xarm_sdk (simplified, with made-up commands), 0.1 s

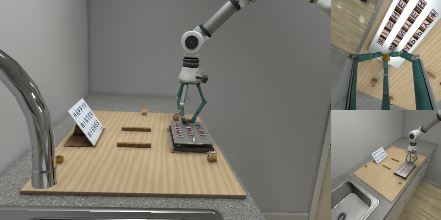R 200 -684 57, 0 0 -100, 92 -39 0, 27, tips 0 -20 199, 16 11 199, -18 10 199. Base. Camera 771 201 360, -46 -85 -25, -89 46 5
arm.set_servo_cartesian([199.7, -683.6, 57.4, -179.9, 0.0, 67.0])
arm.set_gripper_position(132)
arm.move_thumb(0.0, -19.9, 199.0)
arm.move_index(16.5, 10.6, 199.1)
arm.move_middle(-17.8, 10.2, 199.1)
base.move(0.0, 0.0, 0.0)

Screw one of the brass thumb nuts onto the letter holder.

arm.set_servo_cartesian([199.9, -683.8, 56.8, -179.9, 0.0, 67.1])
arm.set_gripper_position(168)
arm.move_thumb(0.0, -22.6, 198.9)
arm.move_index(19.9, 12.2, 199.1)
arm.move_middle(-21.0, 11.9, 199.2)
base.move(0.0, 0.1, 0.0)
